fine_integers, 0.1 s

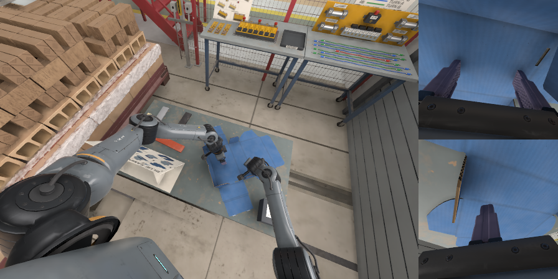R 570 31 50, 32 5 -95, 4 100 7, 0. L 521 215 18, 22 -13 -97, 52 85 0, 90. Base. Head 41 62. Camera 209 43 893, 35 31 -88, 66 -75 0
57040,3070,5031,702,28164,835,0,52126,21461,1783,7861,27817,-1021,8987,0,0,0,7202,10811

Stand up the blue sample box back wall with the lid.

58694,368,5155,-5172,28028,191,2,51954,21451,912,7890,27780,-1014,9006,2,3,0,7198,10812
